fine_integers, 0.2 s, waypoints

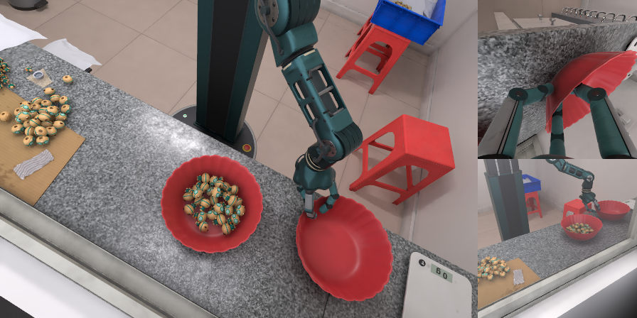R 330 483 54, 32 50 -81, 43 68 59, 16, tips 0 -16 152, 16 9 153, -13 8 153. Camera 638 306 670, -48 -9 -88, -45 88 15
32980,48259,5351,7896,27169,8851,1642,0,-1562,15248,1589,917,15260,-1348,778,15287

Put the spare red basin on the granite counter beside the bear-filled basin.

32976,48246,5349,7896,27170,8851,644,0,-1062,15248,1089,617,15260,-848,478,15287
